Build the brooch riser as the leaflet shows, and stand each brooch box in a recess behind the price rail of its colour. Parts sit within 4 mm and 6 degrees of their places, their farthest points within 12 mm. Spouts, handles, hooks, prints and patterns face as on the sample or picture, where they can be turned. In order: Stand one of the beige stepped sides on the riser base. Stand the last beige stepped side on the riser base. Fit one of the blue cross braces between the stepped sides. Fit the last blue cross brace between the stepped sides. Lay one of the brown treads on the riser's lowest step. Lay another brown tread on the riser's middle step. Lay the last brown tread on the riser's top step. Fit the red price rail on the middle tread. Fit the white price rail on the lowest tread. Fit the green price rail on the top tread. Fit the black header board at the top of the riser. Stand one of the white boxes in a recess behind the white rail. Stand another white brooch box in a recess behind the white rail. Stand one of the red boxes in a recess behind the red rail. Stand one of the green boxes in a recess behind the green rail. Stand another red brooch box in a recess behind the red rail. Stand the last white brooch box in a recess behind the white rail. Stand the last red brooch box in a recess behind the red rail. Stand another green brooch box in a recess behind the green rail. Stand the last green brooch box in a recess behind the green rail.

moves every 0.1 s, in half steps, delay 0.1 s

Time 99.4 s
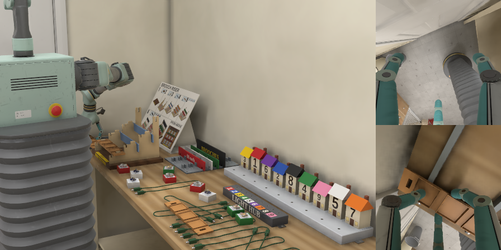C514 R375661832491598518543520412059t500463646i532518646m467519646e424574773 L262582760500600500581500558142t500582647i571459647m429459647e261532690

Rt500503500i495498499m505498499
Ri495498499m505498499
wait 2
R500490496
R500480496
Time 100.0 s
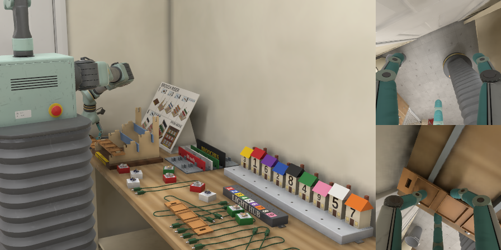C514 R375662832491598518543520412056t500466646i532517646m467518646e424574773 L262582760500600500581500558142t500582647i571459647m429459647e261532690

R500458496
R499434497
R499406497
R500386496
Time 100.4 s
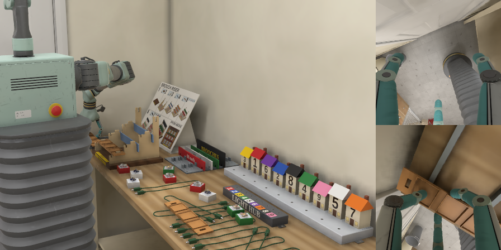C514 R375657832491598518543520412056t500466646i532517646m467518646e426572773 L262582760500600500581500558142t500582647i571459647m429459647e261532690

R507382486
R519388476
R536414453
R554440436
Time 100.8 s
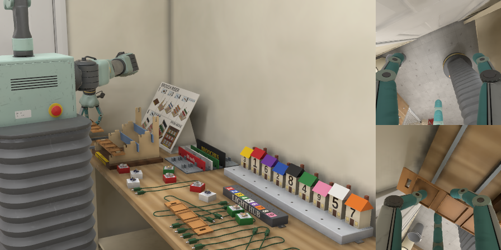C514 R376639831491598518543520412056t500466646i532517646m467518646e431562772 L262582760500600500581500558142t500582647i571459647m429459647e261532689

R571466415498500499500
R582482403
R586492396496500498500
R588494392
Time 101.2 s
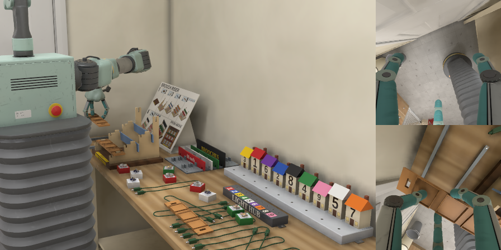C514 R386631819491598518543520412056t500466646i532517646m467517646e447559765 L262582760500600500581500558142t500582647i571459647m429459647e261532690

R588496392
R588494392496500500500
R587494394
R589494395
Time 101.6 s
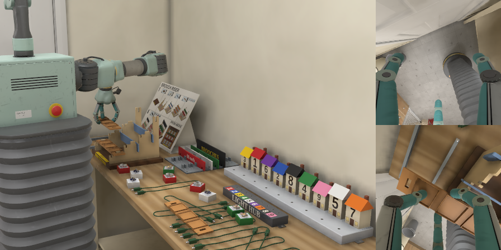C514 R401631802492598517543519412056t500466646i532517646m467517646e464561753 L262582760500600500581500558142t500582647i571459647m429459647e262532690

R583498401
R574500410496500498500e564524412
R557506430e543524435
R538510450
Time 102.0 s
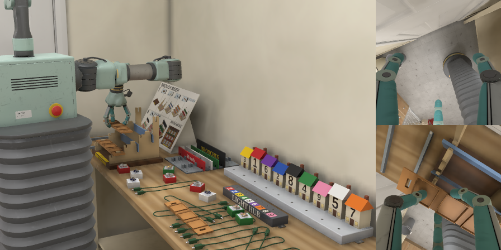C514 R416631786492598516543518411056t500466646i532517646m467517646e479565737 L262581760500600500581500558142t500582647i571459647m429459647e262532690

R519516472
R509516487
R503514495
R500508496
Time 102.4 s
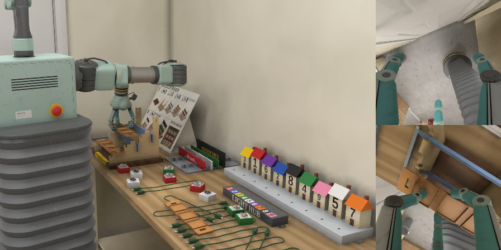C514 R421633779492599515543516411056t500466646i532517646m467517646e483568730 L262582760500600500581500558142t500582647i571459647m429459647e262532690

R500504496
hold
hold
hold
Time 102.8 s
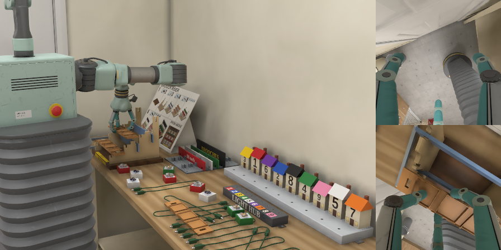C514 R421635779492599514543516411056t500466646i532517646m467517646e483568730 L262582760500600500581500558142t500582647i571459647m429459647e262532690

hold
hold
R498496499
hold
R498496499
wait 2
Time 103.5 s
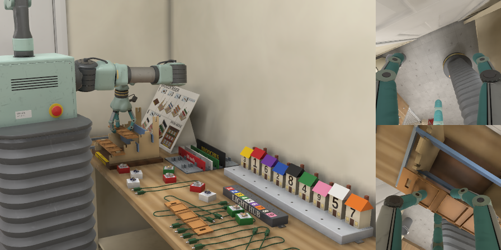C514 R421635780492599514543516411056t500466646i532517646m467517646e482568730 L262582760500600500581500558142t500582647i571459647m429459647e262532690

R501498498
R503500499
R505502498503500499500
R507506499
R507508499
R507510499502500501500
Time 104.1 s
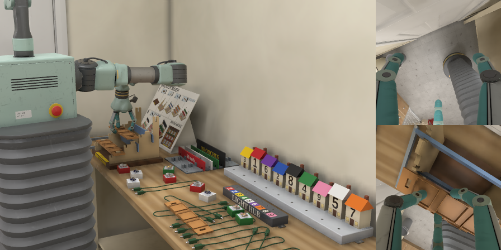C514 R421636780493599515543517411056t500466646i532517646m467517646e483568730 L262582760500600500581500558142t500582647i571459647m429459647e262532690

hold
R502504496502500501500
hold
R499500497
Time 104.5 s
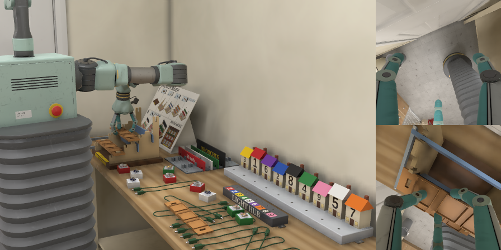C514 R422638780492598516543518411056t500466646i532517646m467517646e483568729 L262582760500600500581500558142t500582647i571459647m429459647e262532690

hold
hold
hold
hold
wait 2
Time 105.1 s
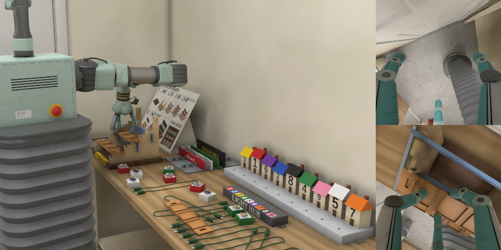C514 R422638780492598516543518411056t500466646i532517646m467517646e483568729 L262582760500600500581500558142t500582647i571459647m429459647e262532690

R500498496
R500500496
R502504496
R502506496
R502510496
R500512496
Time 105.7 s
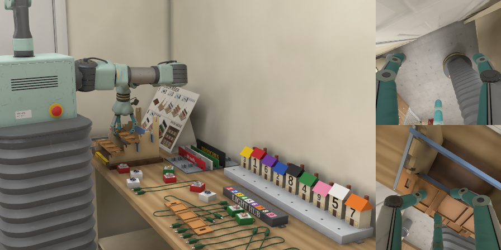C514 R422639780492598516543518411056t500466646i532517646m467518646e483568729 L262582760500600500581500558142t500582647i571459647m429459647e262532690

R500516496
R500518496
R500518496
hold
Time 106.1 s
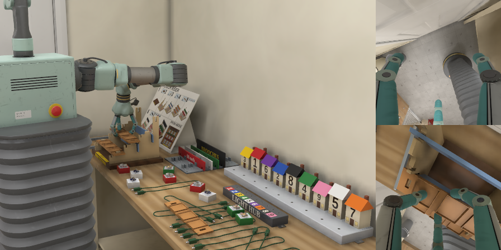C514 R422639780491598518543520412056t500466645i532517646m467518646e483568729 L262581760500600500581500558142t500582647i571459647m429459647e262532690

hold
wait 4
R501512494
R500506496495500497500
R500498496496500498500
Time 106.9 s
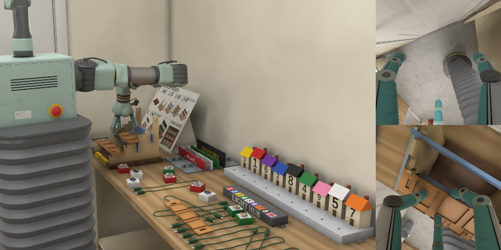C514 R422640781491598519542521412056t500466645i532517646m467518646e483568729 L262582760500600500581500558142t500582647i571459647m429459647e262532690

R499492497498500499500
R499486497500500500500
R499484497
R497484496
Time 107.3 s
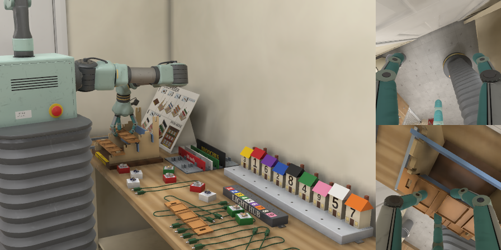C514 R422639781491598519542521412056t500466646i532517646m467518646e484568728 L262582760500600500581500558142t500582647i571459647m429459647e262532690

R498488495
hold
hold
hold
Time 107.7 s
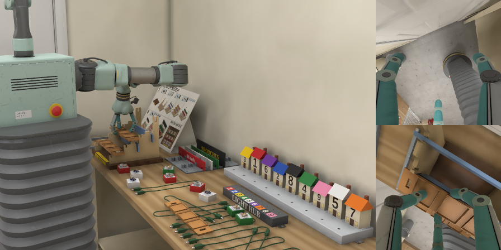C514 R422637781491598519542521412056t500466646i532517646m467517646e484568728 L262581760500600500581500558142t500582647i571459647m429459647e262532690

hold
R499496497
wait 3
R502498496
R502500496
R503502495
hold
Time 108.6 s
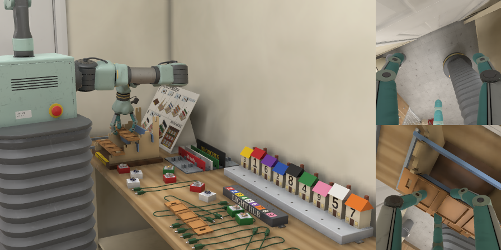C514 R422638781491598519542521412056t500466646i532517646m467517646e484568728 L262582760500600500581500558142t500582647i571459647m429459647e262532690

hold
R499498497502500501500
hold
hold
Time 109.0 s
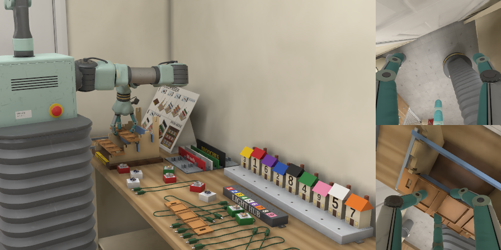C514 R422638780491598519542521412056t500466646i532517646m467517646e484568728 L262582760500600500581500558142t500582647i571459647m429459647e262532690

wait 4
R500498496
hold
R500502496498502499500
R502504496
R502508496
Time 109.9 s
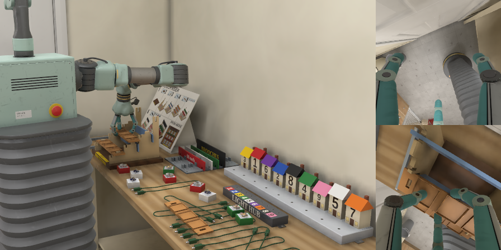C514 R422639780491598519542521412056t500466646i532517646m467517646e484568728 L262582760500600500581500558142t500582647i571459647m429459647e262532690

R500510496
R499512497
R499512497
R499510497
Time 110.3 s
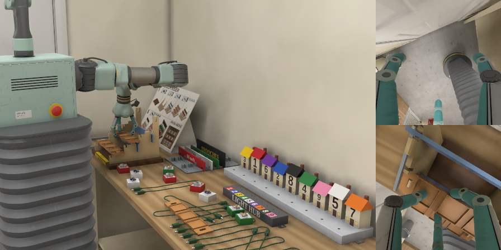C514 R422641780491598519542521412056t500466646i532517646m467517646e484568728 L262582760500600500581500558142t500582647i571459647m429459647e262532690

R499506497
R499502497
hold
hold
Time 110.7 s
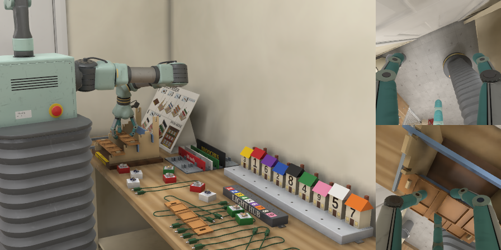C514 R422642780491598519542521412056t500466646i532517646m467517646e483568729 L262581760500600500581500558142t500582647i571459647m429459647e262532690

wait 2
Rt500498500i497500499m503499499
Rt500494500i501502500m499502500
Rt500490501i506505501m494505501
Rt500490501i507506501m493505501
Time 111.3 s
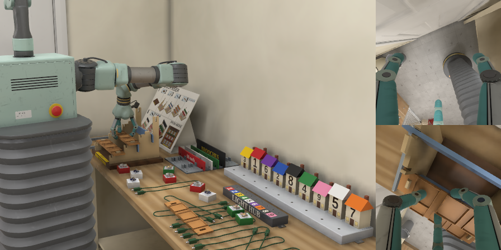C514 R422642780491598519542521412059t500463646i533518646m467518646e483568729 L262582760500600500581500558142t500582647i571459647m429459647e262532690

Rt500491501i507505500m494504500
Rt500494500i504502499
Rt500498500
Rt500501500
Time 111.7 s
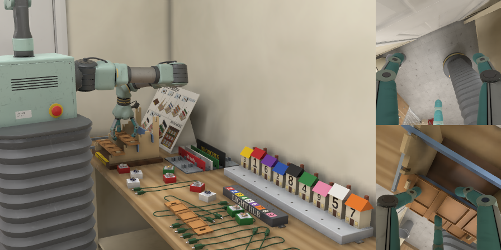C514 R422643780491598519542521411077t500453647i540523646m460523646e483568729 L262582760500600500581500558142t500582647i571459647m429459647e262532690

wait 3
R501494498
R499486497
R499472497
R501452494501498498500
R505434487501496498500e508506484
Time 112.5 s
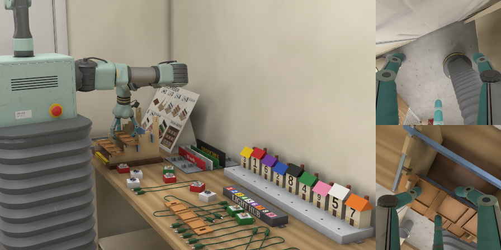C514 R422641780491598519542521411077t500454647i540523646m460523646e484568728 L262582760500600500581500558142t500582647i571459647m429459647e262532690

R512426472500490500500
R522430453500482500500
R535446428498472499500
R546462407498464499500
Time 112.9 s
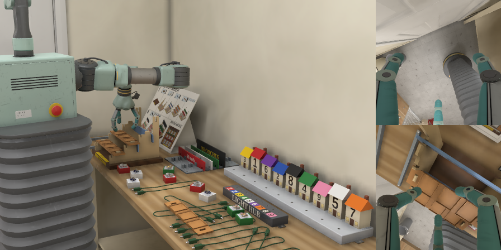C514 R424630777491598519546521414077t500454647i540523646m460523646e486569723 L262582760500600500581500558142t500582647i571459647m429459647e262532690

R554476393498458499500e535510385
R556482385498456499500e533504371
R561486387498456499500e525498366
R566486395496456498500e517488367
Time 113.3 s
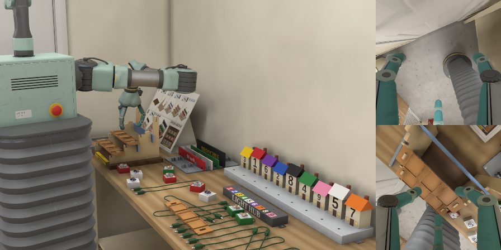C514 R432626761487598516564520426077t500454647i540523646m460523646e492571704 L262582760500600500581500558142t500582647i571459647m429459647e262532690

R579488408496458498500
R593488425498460499500
R603494441498464499500
R605502453499468497500e492468412
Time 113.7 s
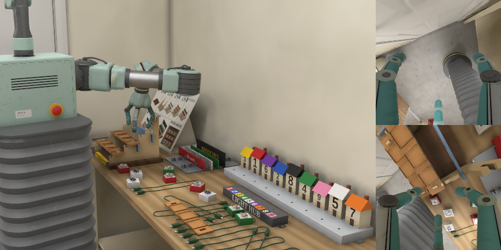C514 R445624745485598511580519443077t500454647i540523646m460523646e495568681 L262581760500600500581500558142t500582647i571459647m429459647e262532690

R593518465499474497500
R572534474501480498500
R545542483500488500500
R523542490
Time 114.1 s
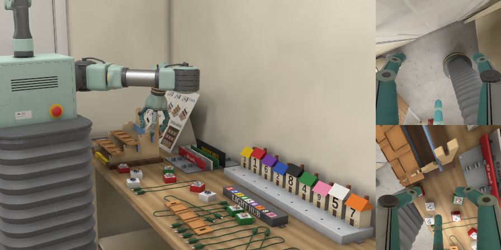C514 R461626739484598508588518456077t500454647i540523646m460523646e493564668 L262582760500600500581500558142t500582647i571459647m429459647e262532690

R507530495
R502516496
hold
hold
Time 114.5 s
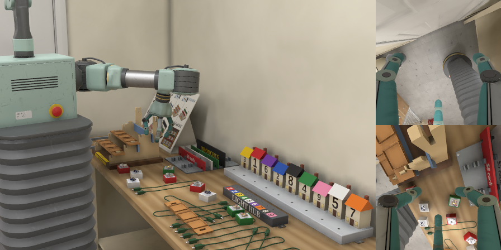C514 R464632738484598507589518459077t500454647i540523646m460523646e493565666 L262582760500600500581500558142t500582647i571459647m429459647e262532690

hold
hold
B498501494
R499496497500498500500 B495504482
B491507468
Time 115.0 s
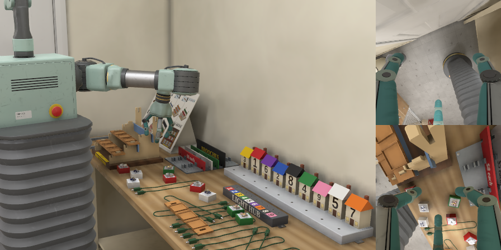C514 R464633737484598507589518458077t500454647i540523646m460523646e493565665 L262582761500600500582500558142t500582647i571459647m429459647e262532690

B487509456
B484511445
B482513435
B480515428
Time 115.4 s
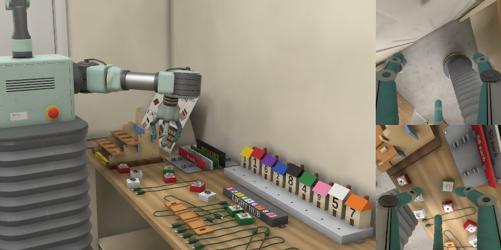C514 R474632719485598509584518449077t500454647i540523646m460523646e494565644 L276582766500600500588500548142t500582647i571459647m429459647e268532696

B479516424
B478517421
B478517420
B478516422
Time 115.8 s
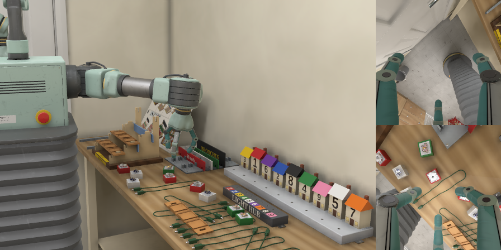C514 R487633683487598512571518432077t500454647i540523646m460523646e490565606 L304581771500600500596500528142t500582647i571459647m429459647e281532705

B480515427
B482514434
B484512443
B487509453
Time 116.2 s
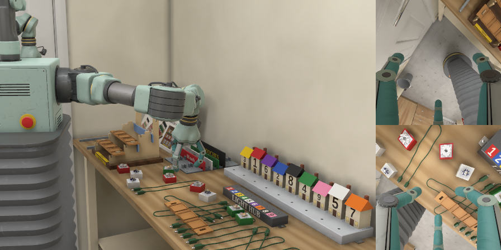C514 R491632645490598515555518418077t500454647i540523646m460523646e479565570 L331581770500600500600500507142t500582647i571459647m429459647e295532711

B490507465
B494504478
hold
hold
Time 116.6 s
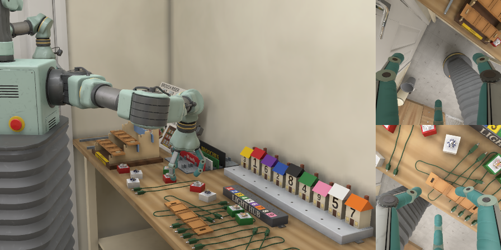C514 R490632627492598516546518413077t500454647i540523646m460523646e470565552 L345582768500600500600500496142t500582647i571459647m429459647e303532713

hold
hold
hold
hold
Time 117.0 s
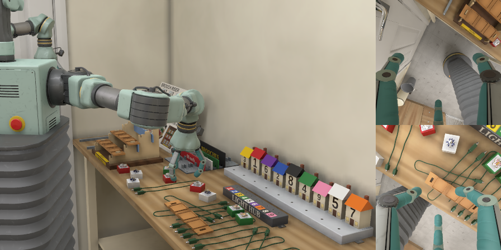C514 R491633627491598516546518413077t500454647i540523646m460523646e470565552 L345582769500600500600500496142t500582647i571459647m429459647e303532713

hold
hold
hold
hold
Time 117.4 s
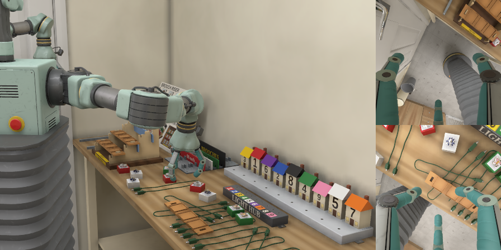C514 R490632626492598516546518413077t500454647i540523646m460523646e470565552 L345581768500600500600500496142t500582647i571459647m429459647e302532713

hold
hold
R497498496
R498506495
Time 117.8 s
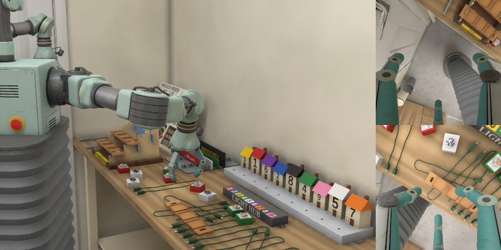C514 R491633627492598516546518413077t500454647i540523646m460523646e470565552 L345582768500600500600500496142t500582647i571459647m429459647e302532713

R499518493
R499540488
R500560482500502500500
R500578478
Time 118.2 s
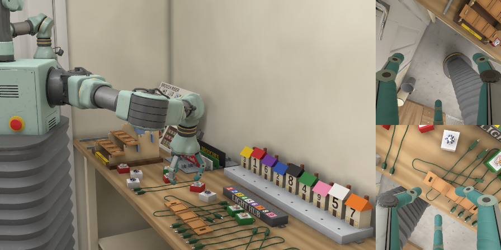C514 R491637625491598516546518413077t500454647i540523646m460523646e469566552 L345582768500600500600500496142t500582647i571459647m429459647e302532713

R499584477e496526498
R499576479e504508502
R498560486e511496508
R498540490e516488513
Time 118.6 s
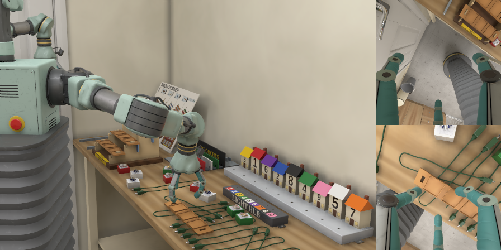C514 R491650622491598516545518412077t500454647i540523646m460523646e468570551 L345581768500600500600500496142t500582647i571459647m429459647e302532713

R498526495e513488509
R499514497503502499500e512486511
R499508497e510484507
Re508488506
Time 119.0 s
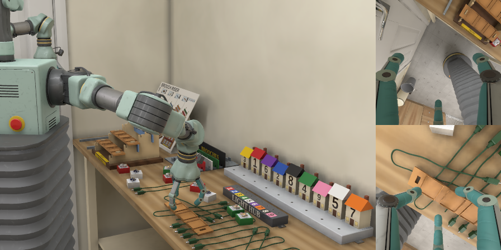C514 R491655621492598516544518412077t500454647i540523646m460523646e470568553 L345582768500600500600500496142t500582647i571459647m429459647e302532713

R496498498500500500500
R496498498
hold
hold
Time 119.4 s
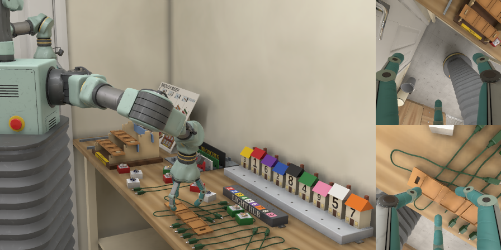C514 R491656622492598516544518412077t500454647i540523646m460523646e471566553 L345582768500600500600500496142t500582647i571459647m429459647e302532713

hold
R499500497
R499504497503500499500e502500501
R499510497504502497500e504498505
R497516496e506496505
R497520496504502497500e509498509
